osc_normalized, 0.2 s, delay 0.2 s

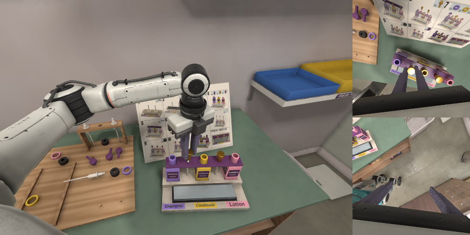R 297 -412 387, 0 0 -100, 0 -100 0, 128. L 461 142 174, 0 0 -100, 85 -53 0, 24. Base. Head 26 38. Camera 148 38 580, 71 34 -62, 44 -90 0

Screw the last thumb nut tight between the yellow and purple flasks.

[0.000, 0.000, 0.000, 0.000, 0.000, 0.000, -1.00, 0.001, 0.000, -0.023, 0.000, 0.000, 0.000, 0.86, 0.000, 0.000, 0.000, 0.000, 0.000]
